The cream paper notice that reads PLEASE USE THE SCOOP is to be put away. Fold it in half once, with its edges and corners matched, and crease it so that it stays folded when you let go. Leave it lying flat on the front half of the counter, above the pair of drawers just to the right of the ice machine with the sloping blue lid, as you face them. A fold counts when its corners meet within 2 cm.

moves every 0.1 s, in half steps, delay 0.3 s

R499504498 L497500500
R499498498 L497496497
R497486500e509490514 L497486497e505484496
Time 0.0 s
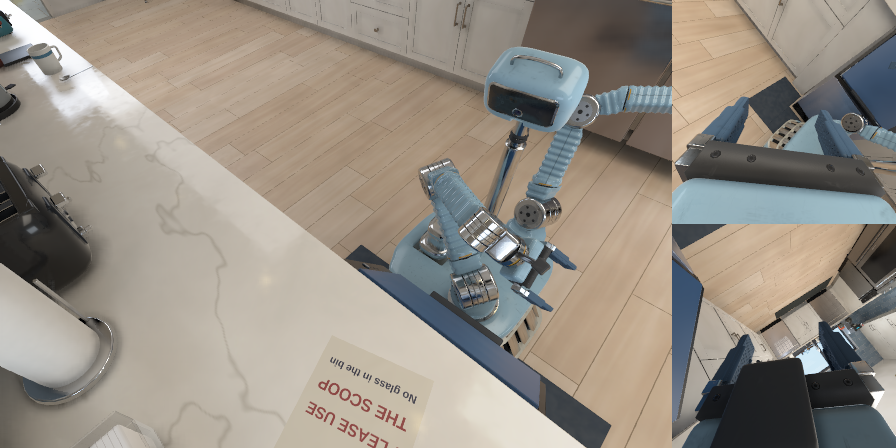C550 R613685359577558472557458570094e561685446 L732685427474559424405470510094e676673502

R497470500e509472514 L497472497e503466497
R496456498e509460514 L497456500e505454496
R497446497e511456509 L497446500e508452494
R497446497e511456509 L497446497e508454494
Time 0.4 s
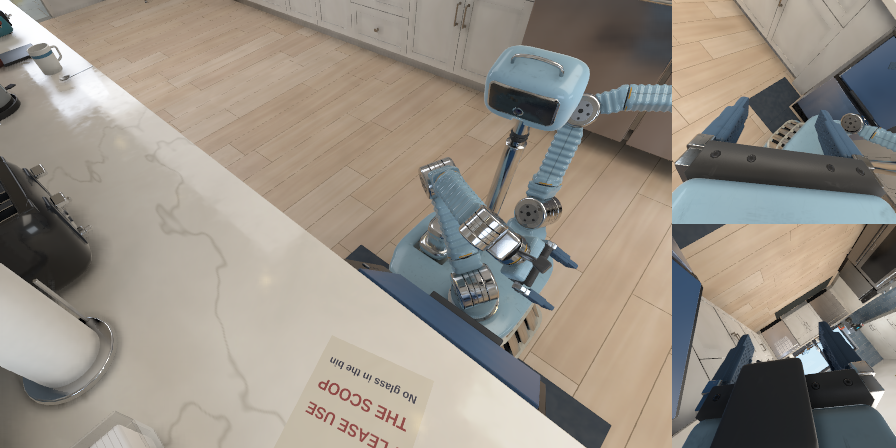C550 R614681359577558472557458570094e561682446 L732681426473559424405470510094e676670502

R499454498e510460512 L497454497e506454495
R499458498e509462514 L497456497e505454496
R497456500e509462514 L497456500e505454496
R497456500e509462514 L496456498e505454496
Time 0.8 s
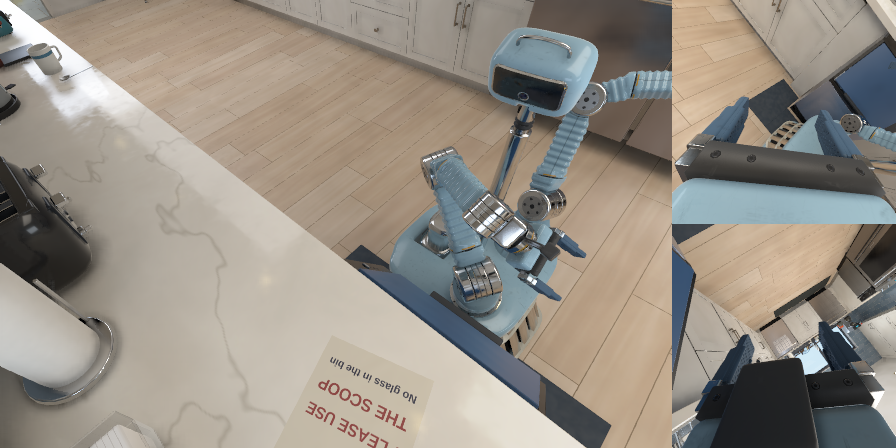C550 R613671359576558472558458570094e561672445 L732671426474559424405470510094e677661502

R497460500e510462515 L496458498e505456496
R497462497e510462515 L497460497e505456496
R497466497e509464516 L499466498e504456499
R497480497e507474518 L499480498e503464500
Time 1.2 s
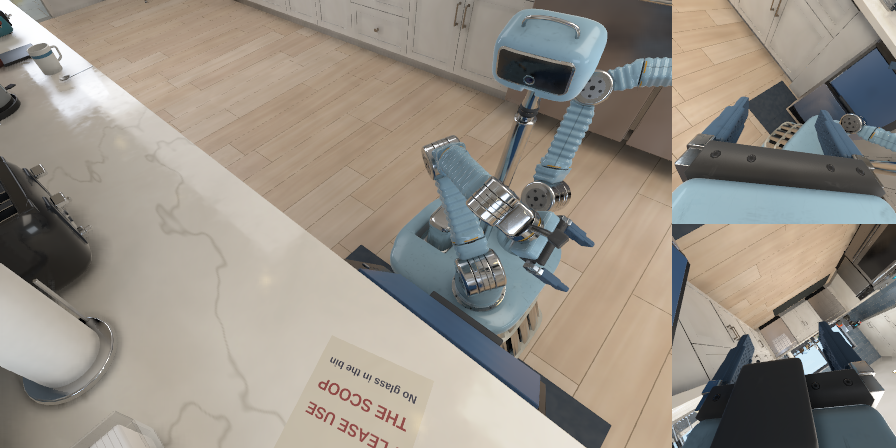C550 R614662359576558472557458570094e561663445 L732662427474559424405470510094e677652502

R497494500
hold
L496502498
hold
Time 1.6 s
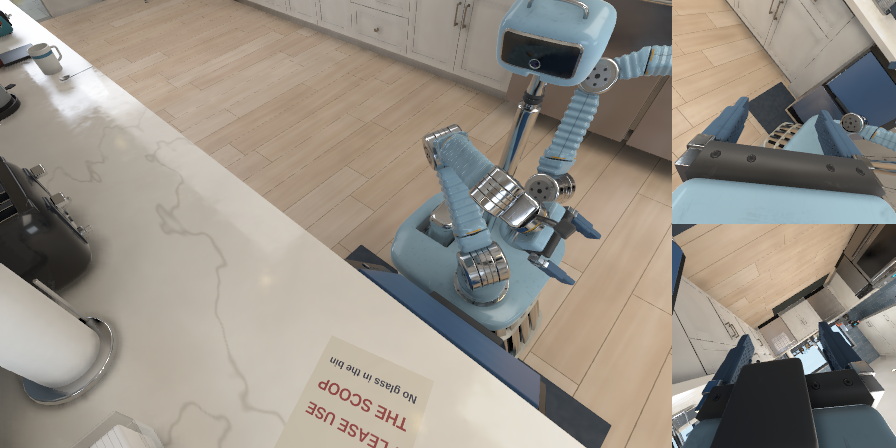C550 R613657359577558472557458570094e561657445 L732657427473559424405470510094e676645502

hold
R465506483499494514500
R433508467496488529500
R420508458493484535500
R421508456490484537500
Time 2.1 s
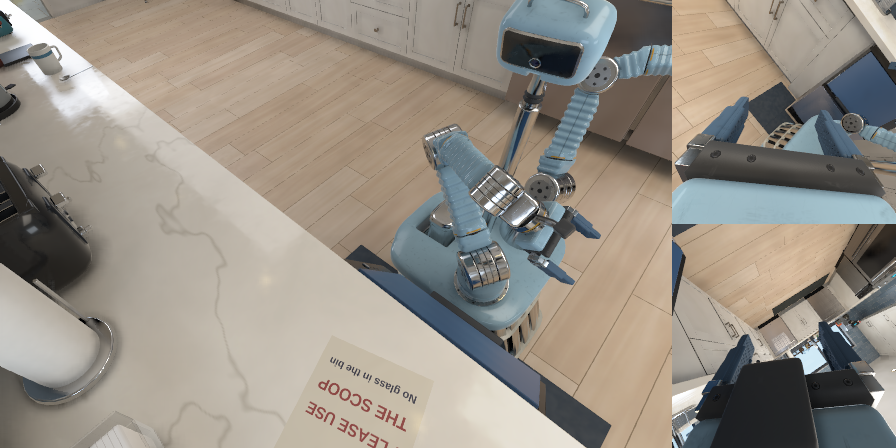C550 R613657359576559472558458570094e560656444 L732657427473559424405470510094e676645502

R424508457490486537500
R424506457490486537500
R426502455490486537500
R424500454488486539500
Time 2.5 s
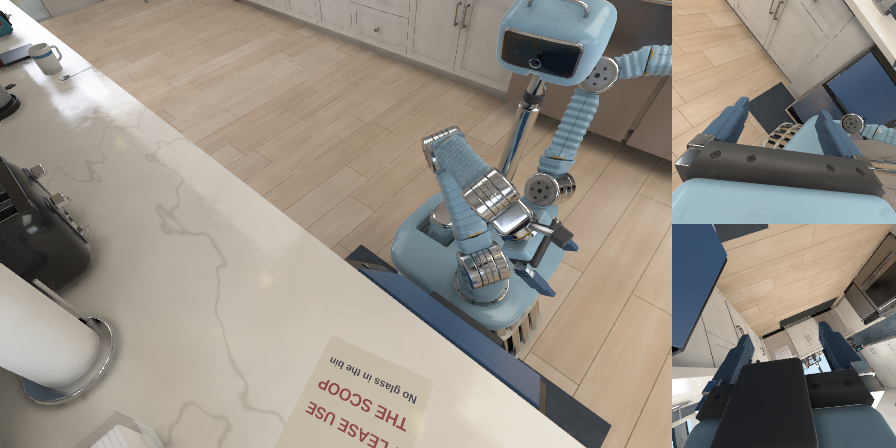C550 R598659352563574476558476578094e558651433 L732657427473559424405470510094e676645502

R424498454490486537500
R424498454491486539500
R423496452492486538500
R420494452492486540500e503490463
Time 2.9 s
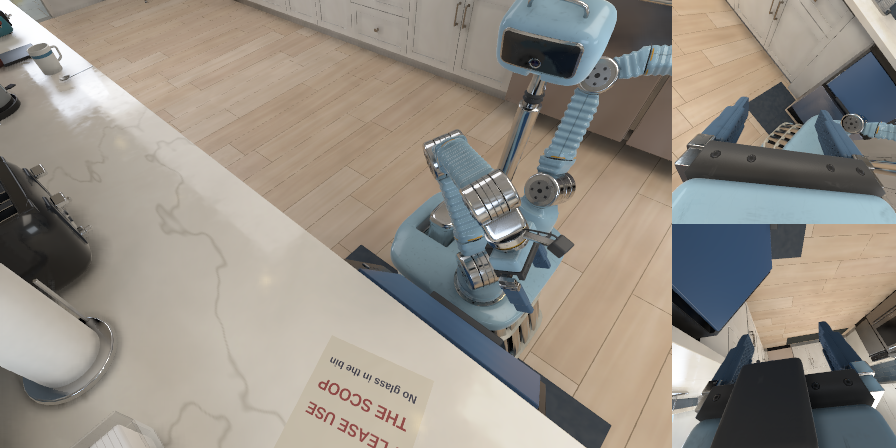C550 R583659343544586476553496584094e557647423 L732657427473559424405470510094e676645502

R418492452494484539500
R418490452495484538500
R415490452498484538500
R415490452499486540500
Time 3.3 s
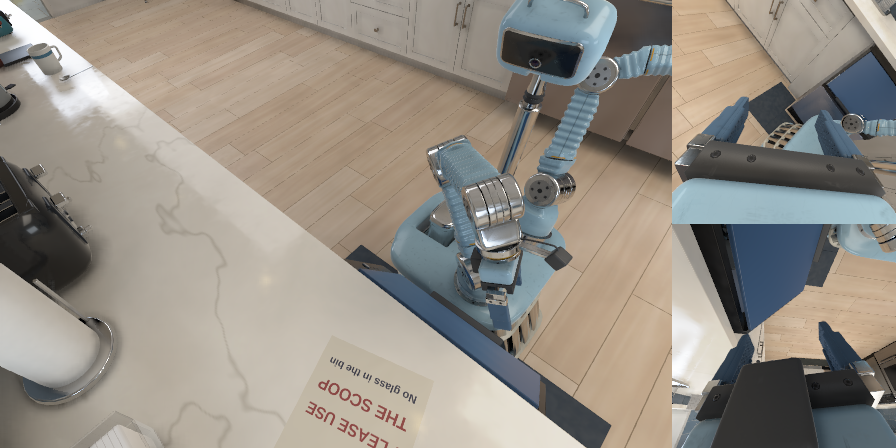C550 R568657335523594475543513589094e557645413 L732657427473559424405470510094e676646502

R412490451501486541500
R412490451502484540500
R413490453507484539500
R412492454508486538500
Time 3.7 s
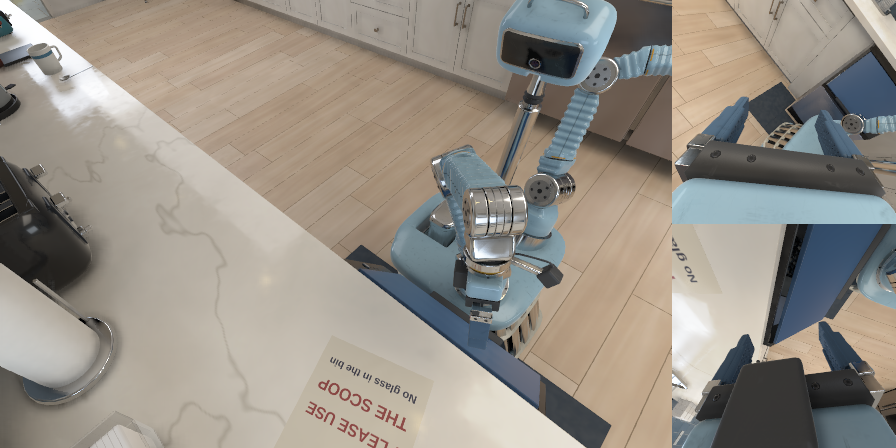C550 R552655326500597476529523593094e558642402 L732657426473559424405470510094e676646502

R410496453511486538500
R410498453511486538500
R413500450514486538500
R416502450515488537500
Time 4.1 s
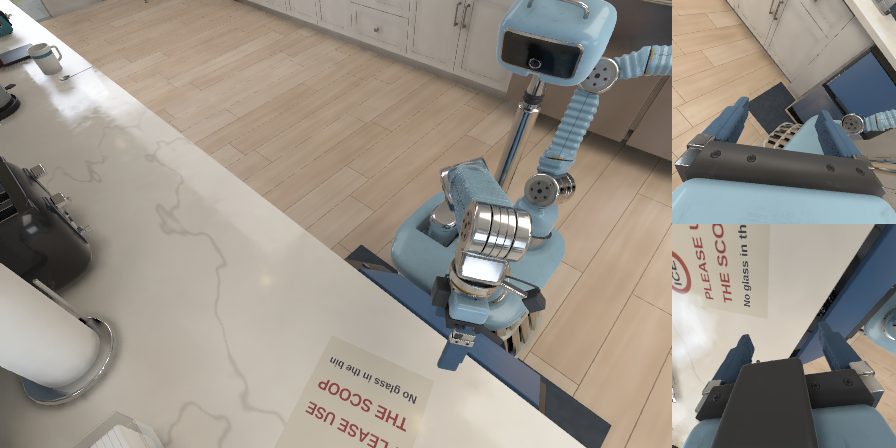C550 R535652317478595479512524596094e561642390 L732657426473559424405470510094e676646502

R419506448518488537500
R422508448518488537500
R428508448520486536500
R436508452518488534500
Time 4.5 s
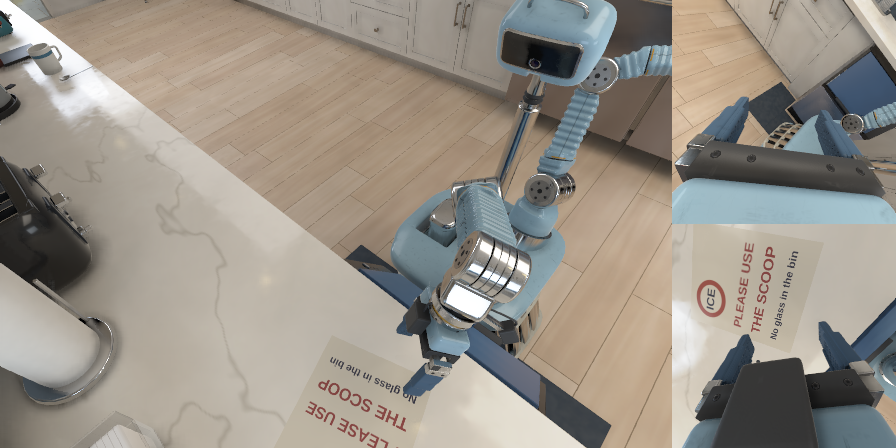C550 R519652308456589486498515599094e564643376 L732657426473559424405470510094e676646502

R459506467511492522500
R480502483
hold
R495502497
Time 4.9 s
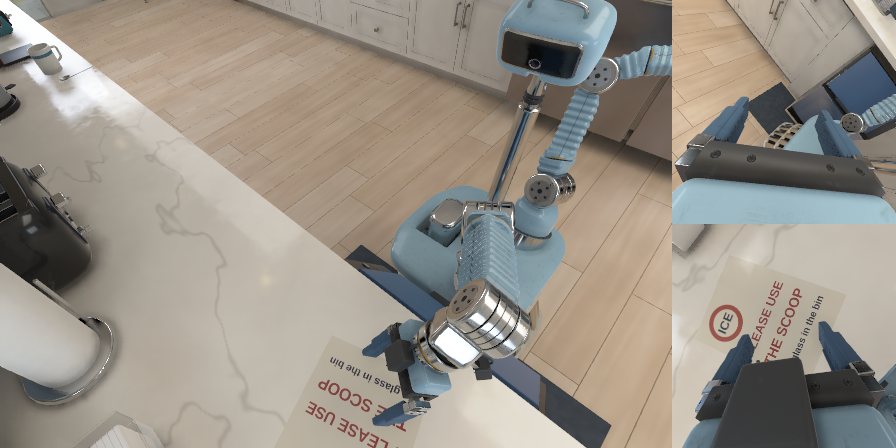C550 R506653299438578492488500599094e565646366 L732657426473559424405470510094e676646502

hold
R491520492502500496500
R481548484503500487500
R479564481504500483500
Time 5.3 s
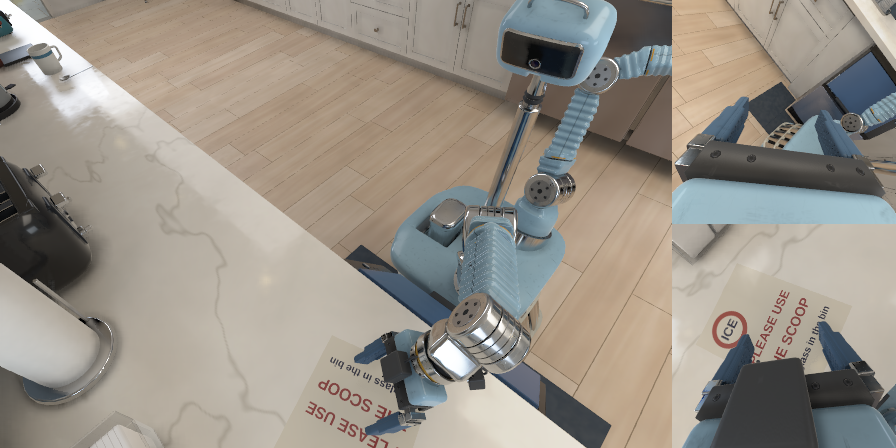C550 R505653298436577492488500599094e565646366 L732657426473559424405470510094e676646502

R484554487501500489500
R495536494
R499522498
R497514497
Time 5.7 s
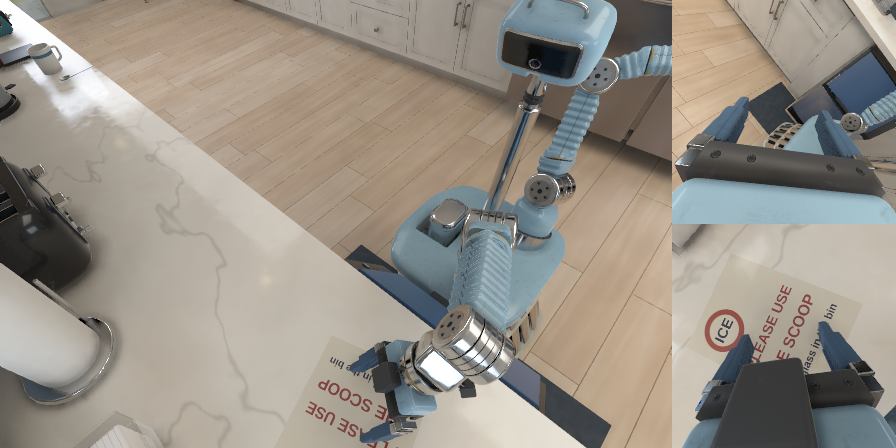C550 R502663296443582493488499599094e565647363 L732657426473559424405470510094e676646502

R495510497502500499500
hold
R496502498
hold
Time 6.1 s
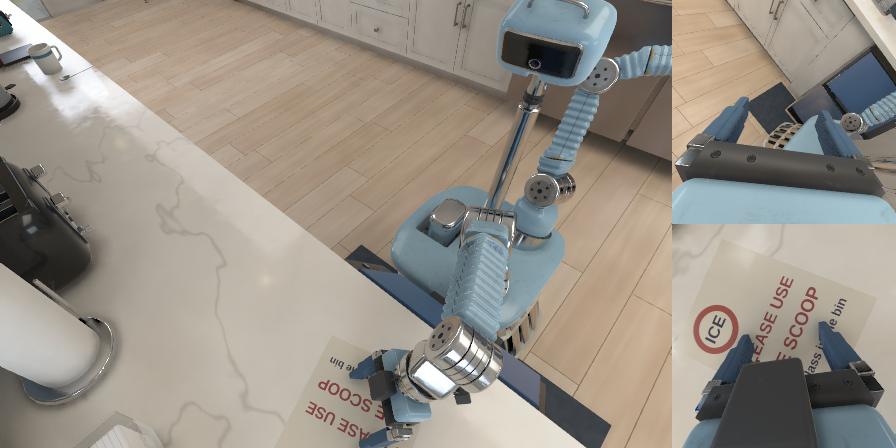C550 R503666296443582493487500599094e565647365 L732657426473559424405470510094e676646502

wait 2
R495504497
R493504495
hold
R495504497
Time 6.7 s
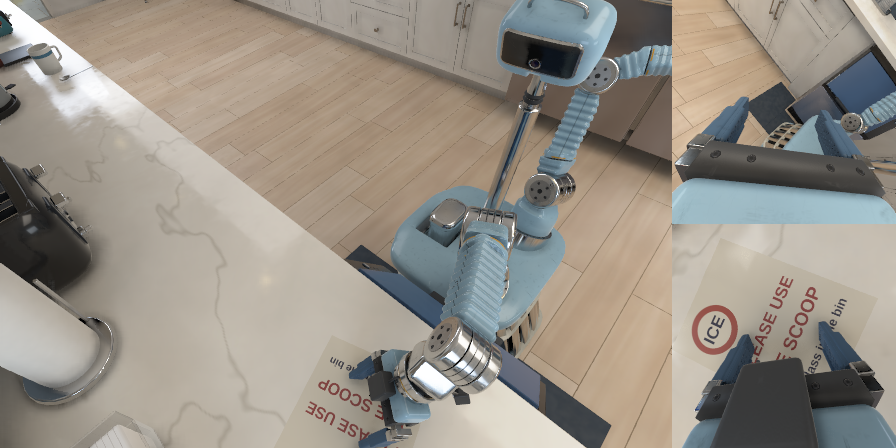C550 R502666296443582493488500599094e565647365 L732657426473559424405470510094e676646502

hold
hold
R497506497
R497510497
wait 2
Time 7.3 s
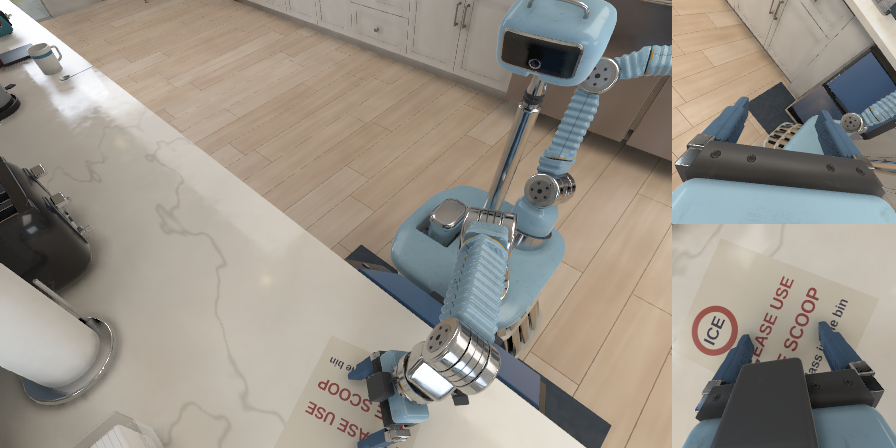C550 R502666296443582493488500599094e565647365 L732657426473559424405470510094e676646502

R489510509502492499500
R482510523502484499500
R471510543500476497500
R465510555500470497500
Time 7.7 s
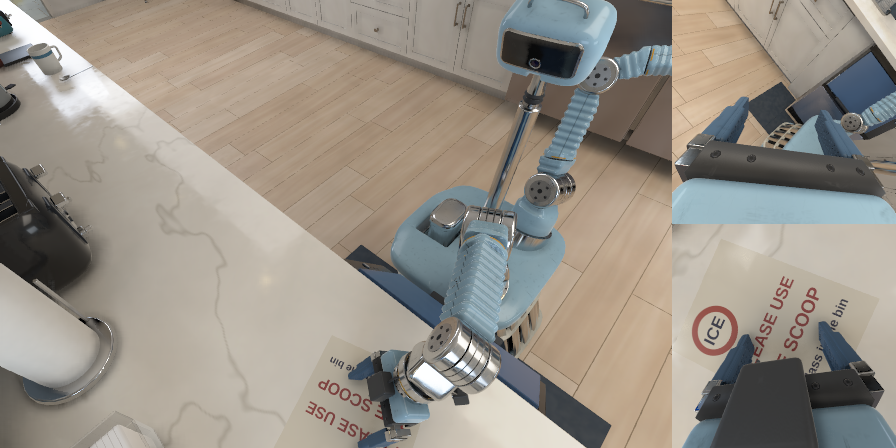C550 R502666296443581492486500599094e564646366 L732657426473559424405470510094e676645502

R460510565502464499500
R459510566502460499500
R457510567502458499500
R457510567502460499500e469506618
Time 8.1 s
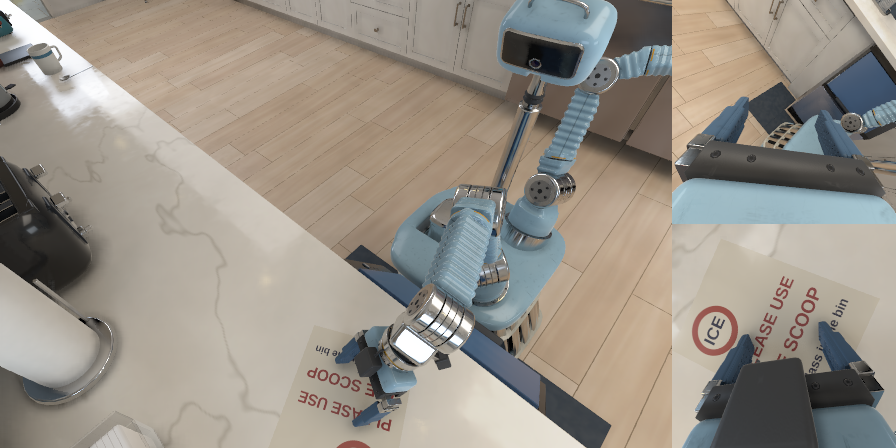C550 R497666306445581481467500594094e562642382 L732657427473559424405470510094e676646502

R456508566502460499500
R456508566502460499500
R456508566502458499500
R458508564502458499500
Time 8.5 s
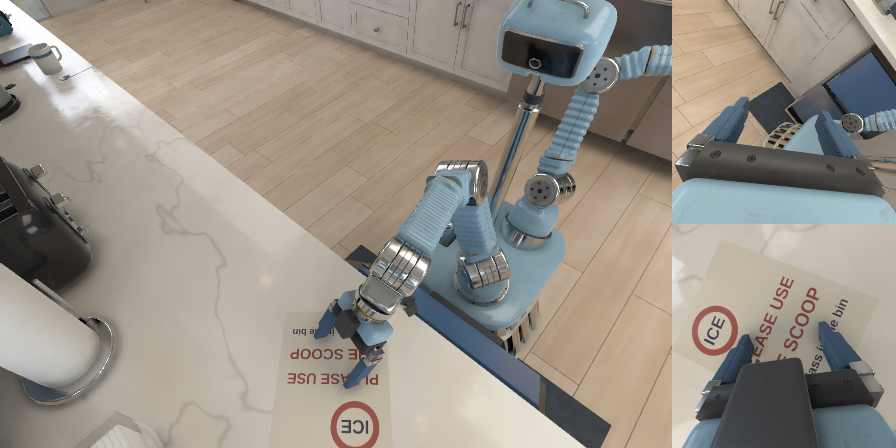C550 R489666321454581465439500579094e556643401 L732657427473559424405470510094e676645502

R456508566502458499500
R456508566502460499500
R458508562502462499500
R460508555502464499500
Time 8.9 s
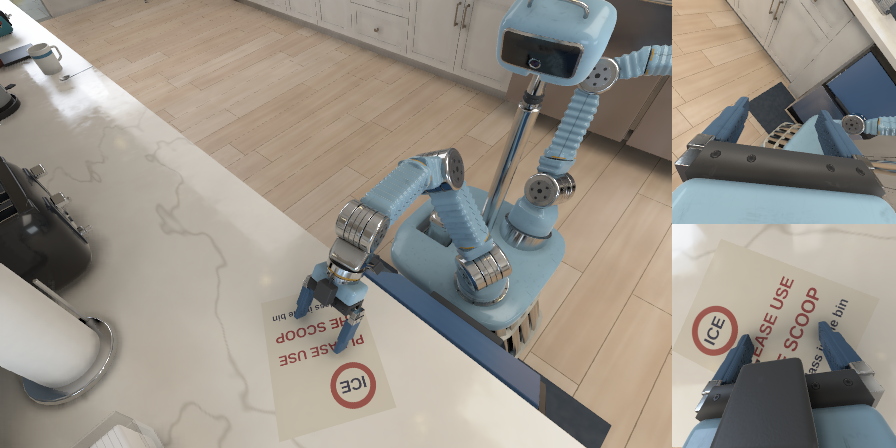C550 R482666333464582455421500562094e546650415 L732657427473559424405470510094e676645502

R468508543502470499500
R475508532502478499500
R484502519
R491496508
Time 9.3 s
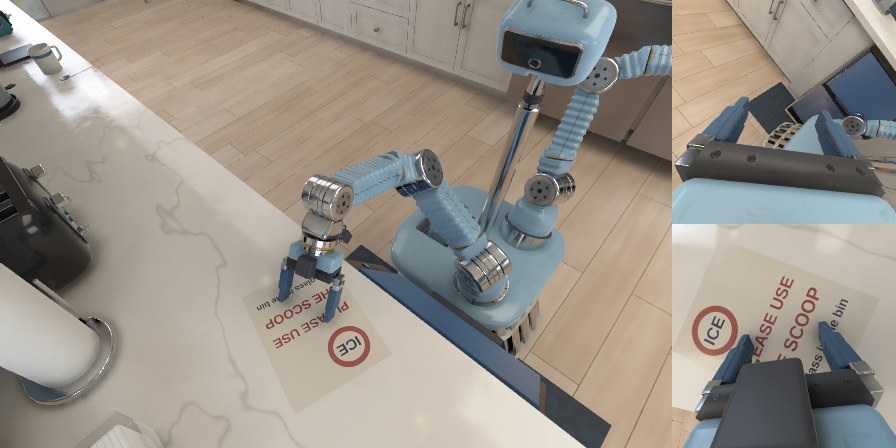C550 R475666345478582447408500539094e537658421 L732657427473559424405470510094e676645502

R497488497500502500500
R498484494500506500500
R498482488498518501500
R497482481498532501500
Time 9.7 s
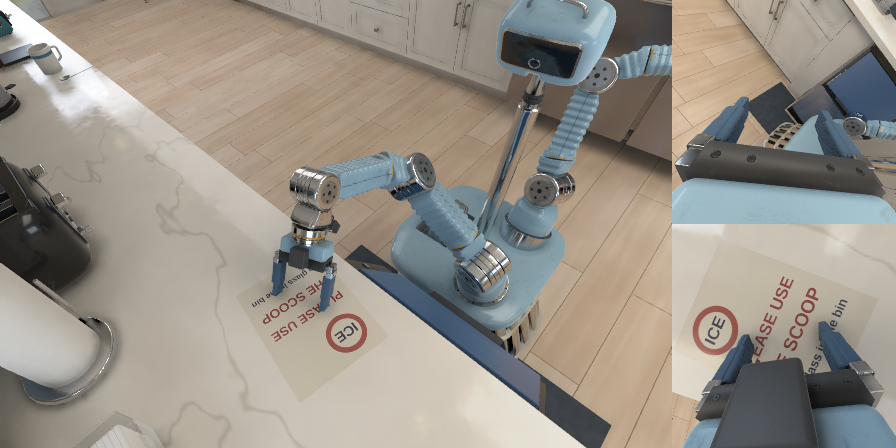C550 R474665347479582447407500537094e536659420 L731657427473559424405470510094e676645502

R501484476498540501500
R501488476498542501500
R500492479500540500500
R500496479500540500500e546470490
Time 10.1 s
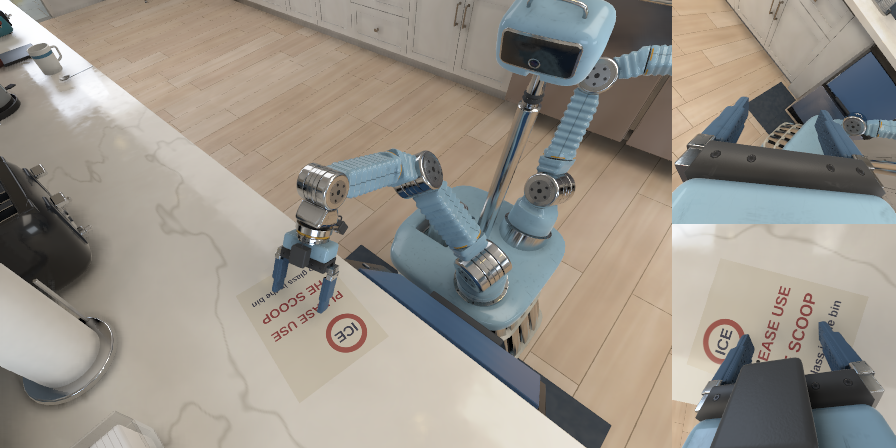C550 R475661344469581451416500554094e541654417 L732657427474559424405470510094e676645502

R499498477500540497500
R499502480500538497500
R498504486502524499500
R496504493
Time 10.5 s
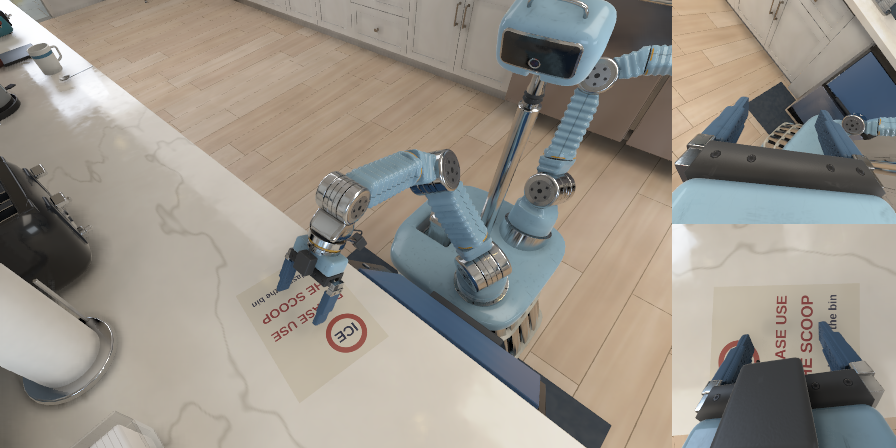C550 R475659340456581462434500575094e548648411 L732657427474559424405470510094e676645502

hold
hold
hold
R493520498
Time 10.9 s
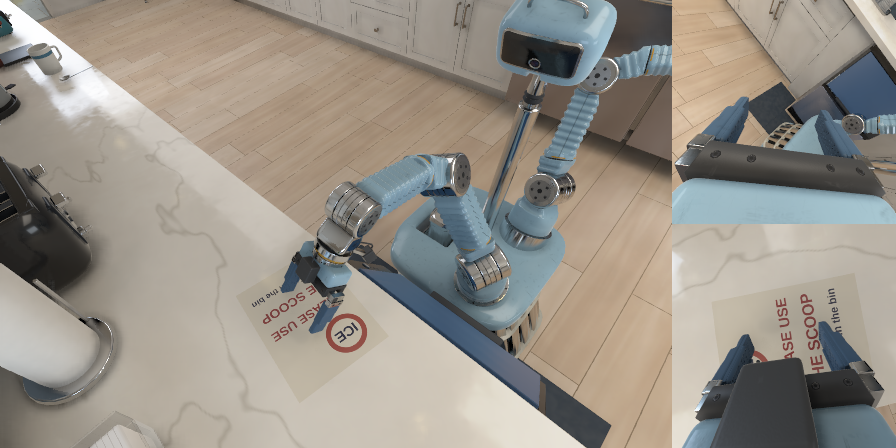C550 R476659338453582467442500582094e551646407 L732657427473559424405470510094e676645502

R490536498
R489540499
R493532498
R496522498
R496516498
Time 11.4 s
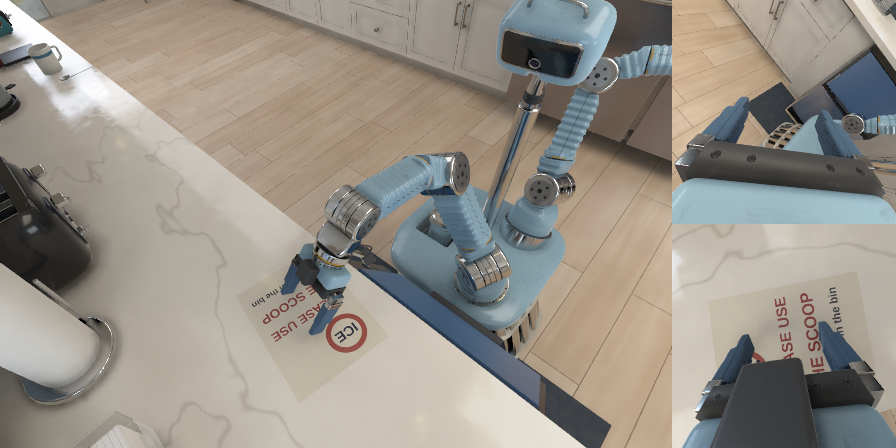C550 R475663338453582467442500582094e551646409 L732657427473559424405470510094e676645502

R496512498
R496508498
hold
hold
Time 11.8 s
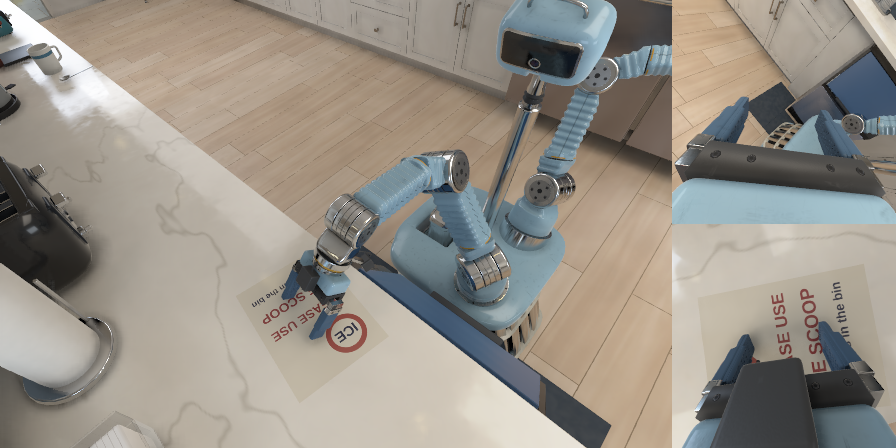C550 R475666338453582467442500582094e551646410 L732657427473559424405470510094e676645502

R496508498502500499490
R496508498502500499490
R496508498502500499490
R495508497502500499503
R495508497502500499490
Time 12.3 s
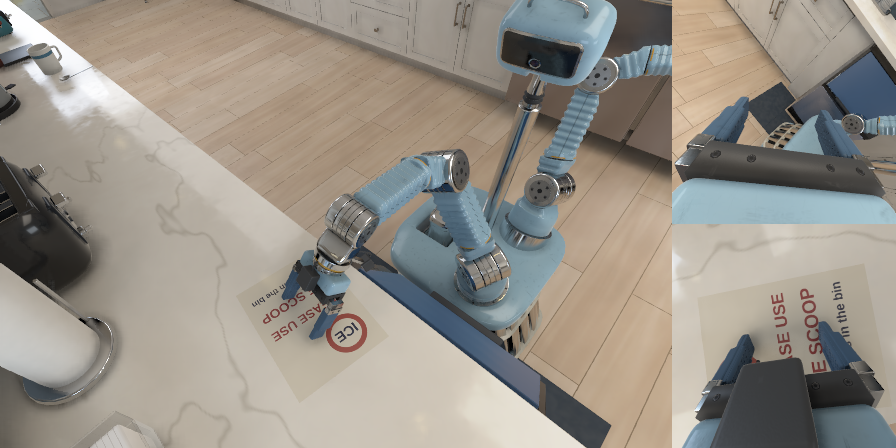C550 R475666338453581467442500582084e551646410 L732657427473559424405470510094e676645502

R495508497502500499490
R496508498502500499490
R496508498502500499490
hold
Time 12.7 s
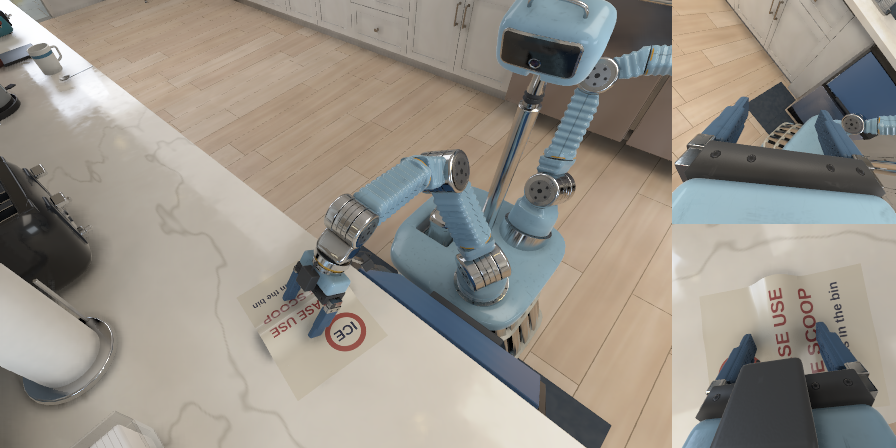C550 R475666338453582467442500582076e551646410 L732657427473559424405470510094e676645502

hold
hold
hold
R495508497502500499490
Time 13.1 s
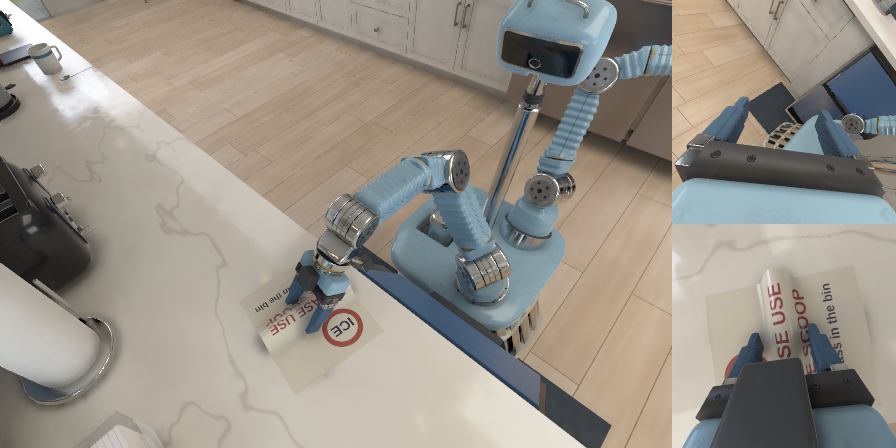C550 R475666338453582467442500582066e551646410 L732657427473559424405470510094e676645502

R495508497502500499490
R496508498500500500490
R496508498500500500490
R494508500502500499495
hold
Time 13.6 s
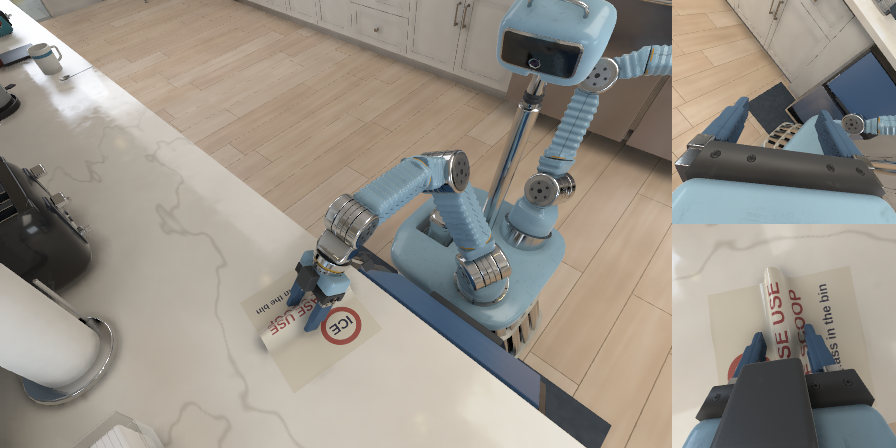C550 R475666338453582467442500582046e551646410 L732657427473559424405470510094e676645502

R495508497
hold
R495504497500500500493
R495496497
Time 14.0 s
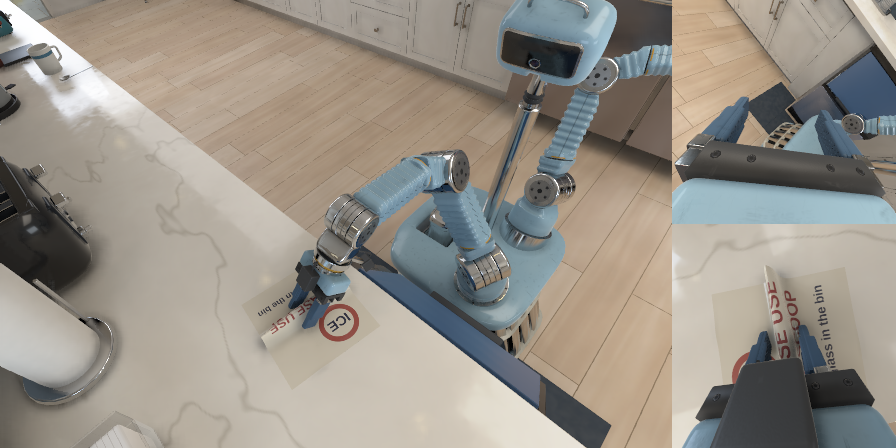C550 R475666338453582467442500582042e551646410 L732657427473559424405470510094e676645502

R496488498500500500493
R496484498 L499502498
R496484498502500499493
R495482497
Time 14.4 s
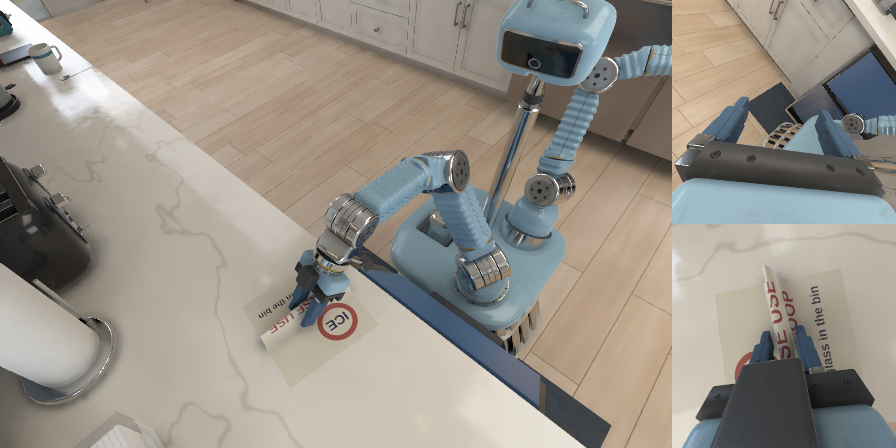C550 R475665338453582467442500582028e551646409 L731657427473559424405470510094e676645502

R495480497499500498491
R496480498499500498500
R498478501500500500493
R500476500500500500494
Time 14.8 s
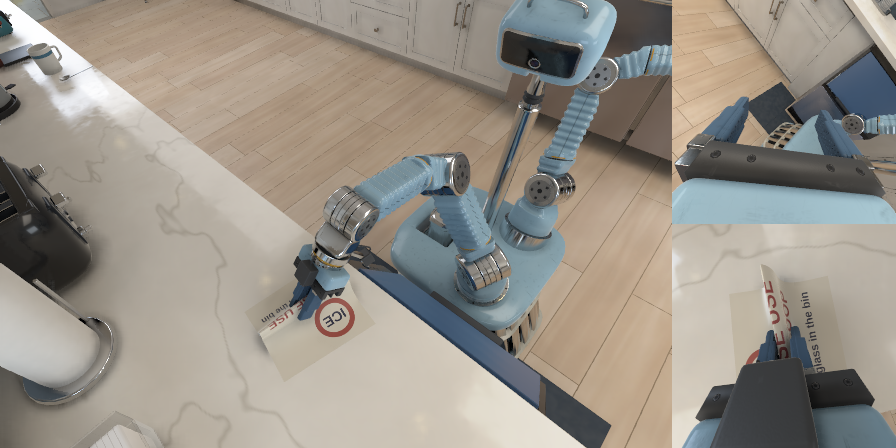C550 R475660338453582467442500582013e551646407 L732657427473559424405470510094e676645502

R501476502
R504476502
R501474504503500500500
R498472510507500505500
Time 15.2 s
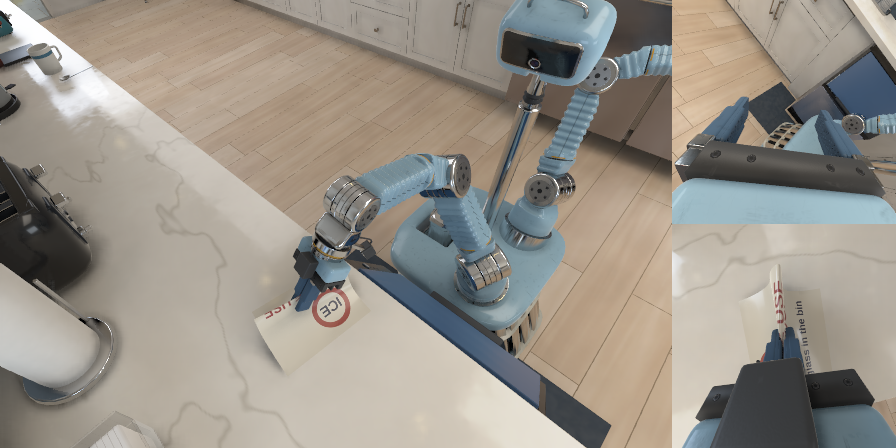C550 R476655339453582467442500582007e551646405 L732657427473559424405470510094e676645502

R492470515513498510500
R487468522523496515500
R479468525530494520500
R475472529533494524500
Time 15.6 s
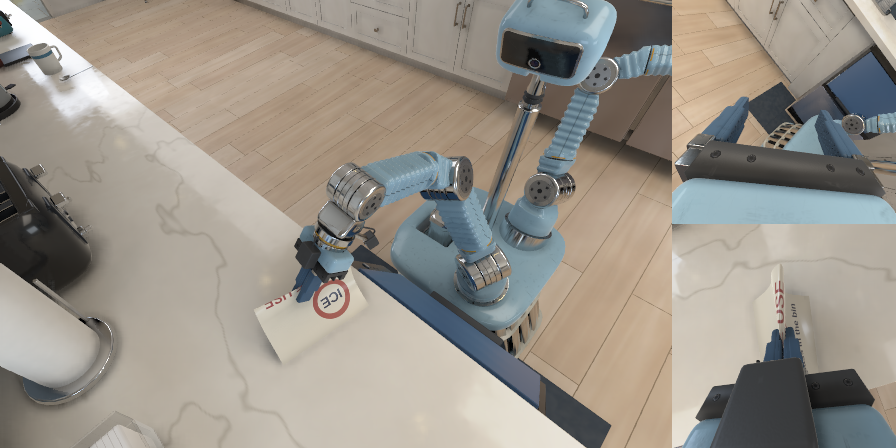C550 R477649342450582470442494581007e552645402 L732657427474559424405470510094e676645502

R470478530532492525500
R466482531532492525500
R460490533529494525500
R451494538529494525500
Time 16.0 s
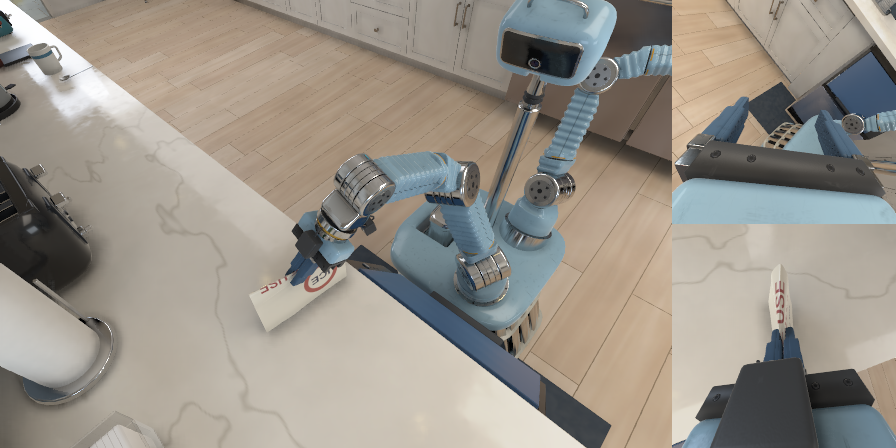C550 R473642348439578485441469575006e554644398 L732657427474559424405470510094e676645502

R441498547528494524500
R429500555525492523500
R418504561525492523500e497506555
R407506570525494523500
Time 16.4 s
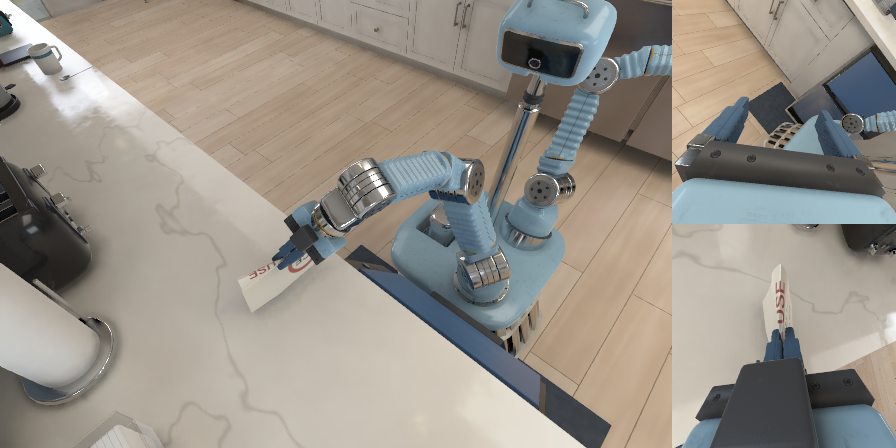C550 R465640356427568497446444563006e556643400 L732657427473559424405470510094e676645502

R403508571524494522500
R399508572521494522500
R399512572520494520500
R399514569518494519500
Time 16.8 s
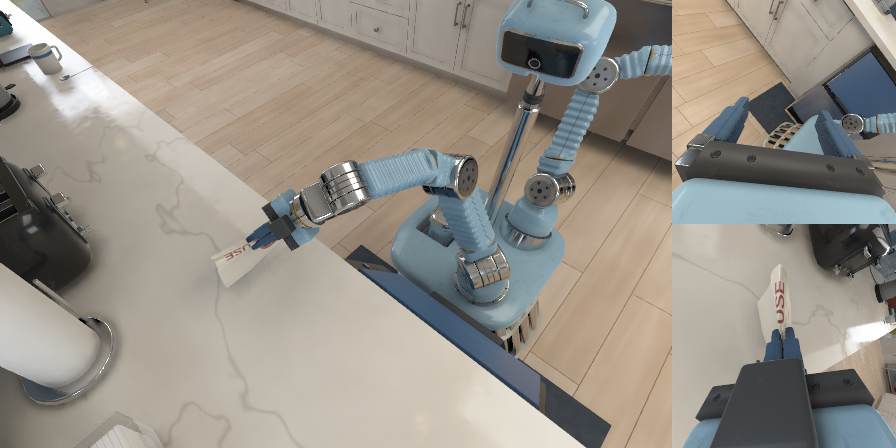C550 R449640370417556504453427549006e553645406 L732657427473559424405470510094e676645502

R417514554514494514500
R454510529
hold
hold
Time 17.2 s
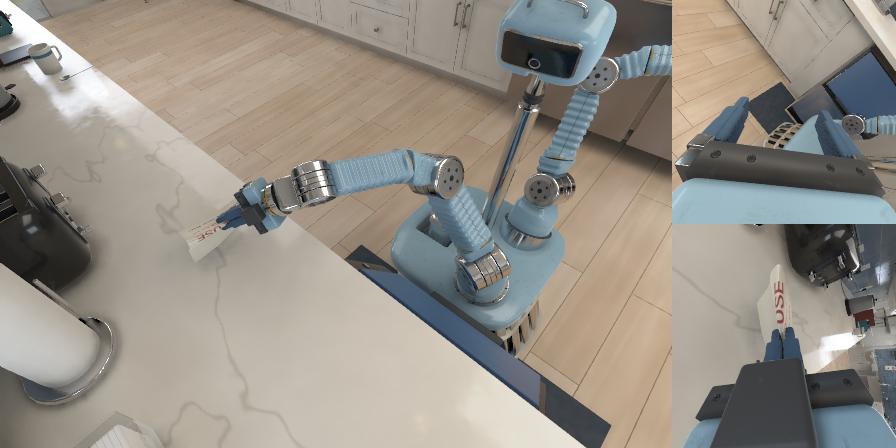C550 R431642383411545507460416537006e545649410 L732657427473559424405470510094e676645502

hold
hold
hold
hold
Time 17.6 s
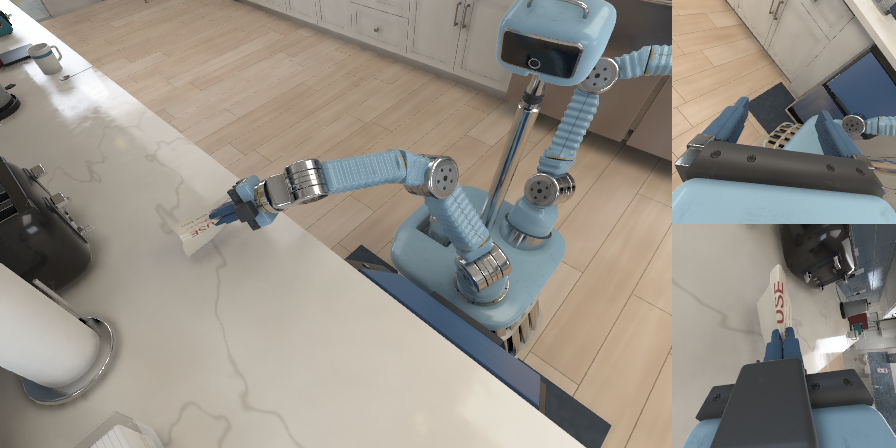C550 R430642385410544507461415536006e545650411 L732657427473559424405470510094e676645502

R493526488
R495548478e525490523
R505558472499500498500e532486525
R518554472497500497500e539484525
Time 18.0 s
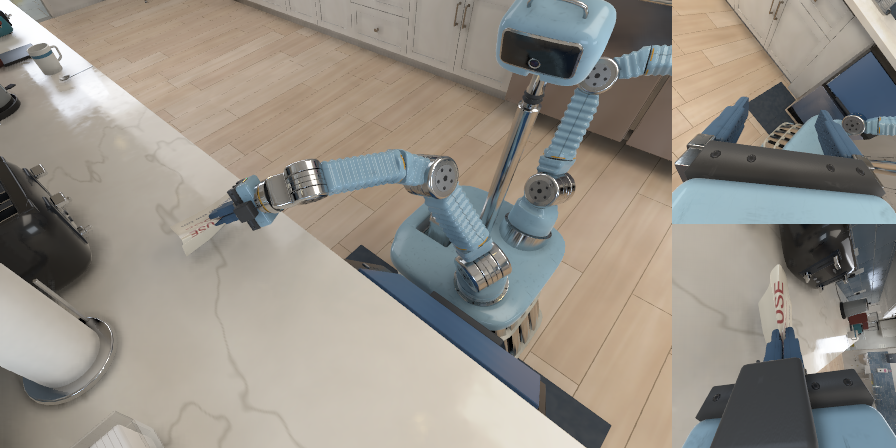C550 R429643384410544506461415536006e545650411 L732657427473559424405470510094e676645502

R527550470495500494500
R530548467491502489500
R530548464485500482500
R530546464482500479500
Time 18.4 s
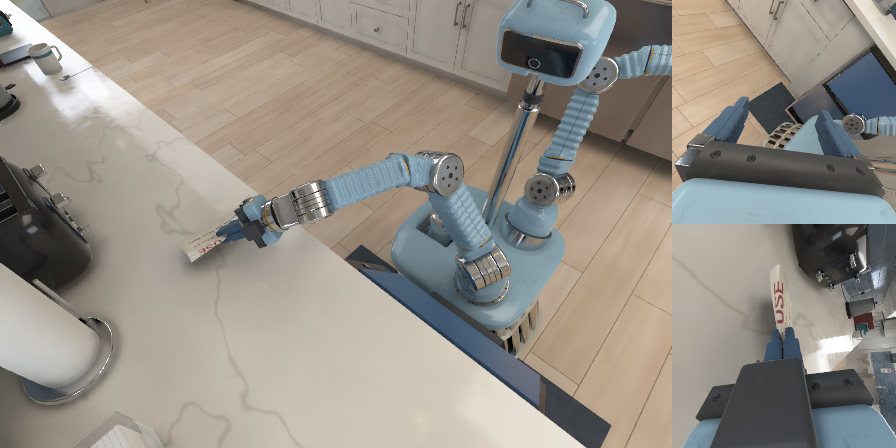C550 R433654379411545506460416538006e549648412 L732657427474559424405470510094e676645502

R522538474483500480500
R511524483488500486507
R501512492494500492500
R496504498497500497526
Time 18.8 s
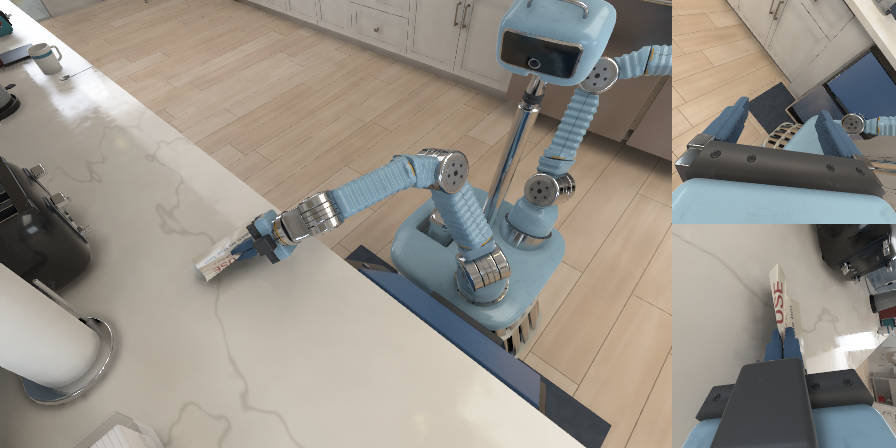C550 R440662372417556500451427547006e550647413 L732657427473559424405470510094e676645502

R490496503
R487490506500500500513
R488494505
R496500498
